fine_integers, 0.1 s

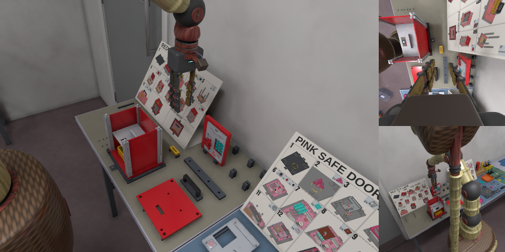R 608 -13 1051, -1 1 -100, 100 -1 -1, 38. Base. Camera 207 -564 1514, 48 60 -63, 81 -58 7
60786,-1311,105067,-22160,-22039,15,3828,0,0,0

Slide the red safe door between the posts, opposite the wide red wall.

64974,-5309,104081,-22247,-22138,-32,3829,13,-16,1
